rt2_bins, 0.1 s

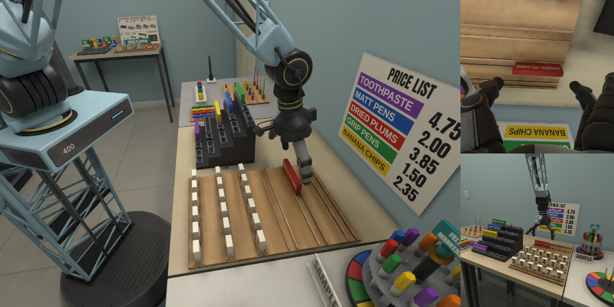R 779 135 104, 19 9 -98, -41 91 0, 133, tips 0 -79 176, 30 125 157, 0 77 178, -30 125 157. Base. Camera 748 -404 525, -23 76 -61, 96 27 -3

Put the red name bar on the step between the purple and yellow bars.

0 128 128 126 128 128 128 31 128 128 128 128 128 128 128 128 128 128 128 128 128 128 128
